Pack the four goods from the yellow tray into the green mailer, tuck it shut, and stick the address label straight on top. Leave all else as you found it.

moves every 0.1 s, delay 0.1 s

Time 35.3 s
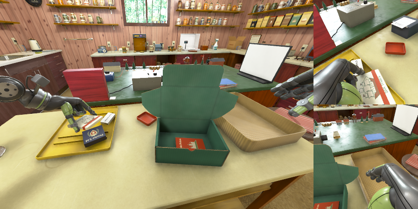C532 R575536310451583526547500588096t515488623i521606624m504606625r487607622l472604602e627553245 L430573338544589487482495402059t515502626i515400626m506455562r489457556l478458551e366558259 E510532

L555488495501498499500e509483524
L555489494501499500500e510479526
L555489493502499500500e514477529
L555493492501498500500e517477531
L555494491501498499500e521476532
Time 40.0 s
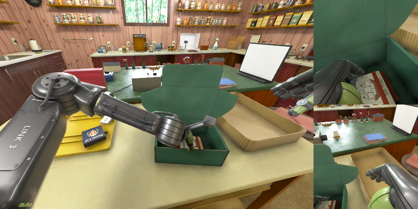C532 R575536310451583526547500588096t515488623i521606624m504606625r487607622l472604602e627553245 L532596329544590498493502400064t514507624i515401626m506455562r489457556l478458551e436534316 E510532

Lt501499500i500495498
Li500495498
hold
Li500497499
Lt500501500m500500501r500500501l500500501
Lt500503500i500496499m500501505r500501502l500501504
Lm500501507l500501503
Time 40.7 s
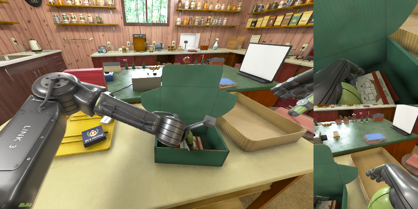C532 R575536310451583526547500588096t515488623i521606624m504606625r487607622l472604602e627553245 L532596329544590498493502400064t515507624i515401626m506455563r489457556l478458551e436534316 E510532

Lt500502500i500496499m500501507r500502506l501503504
Lt500502499i500498499m500500506l501502503
Lm500500504r500500504l501500502
Li500498499m500500503r500499503l501500502
Lt500501500i500496499r500500502
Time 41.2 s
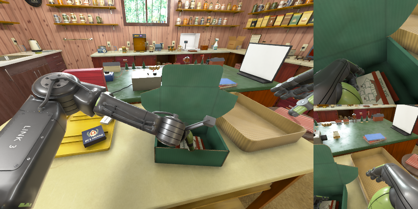C532 R575536310451583526547500588096t515488623i521606624m504606625r487607622l472604602e627553245 L532596329544590498493502400068t515511623i515400625m506456573r490459563l478461556e436534316 E510532

Lr500500502l500500502
Ll500500502
Lr500500501
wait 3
L499495500
L498490500
